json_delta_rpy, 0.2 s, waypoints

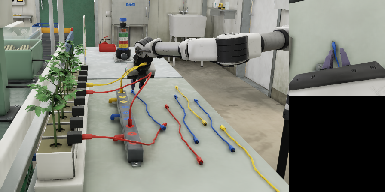R 729 -401 39, -6 -57 -82, -99 10 0, 22. Base. Camera 1233 958 432, -35 -89 -29, -93 36 2

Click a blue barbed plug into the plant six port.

{"arm": {"position": {"x": 5.7, "y": -13.4, "z": -4.8}, "rotation": {"roll": -0.3, "pitch": -0.3, "yaw": 0.5}}}
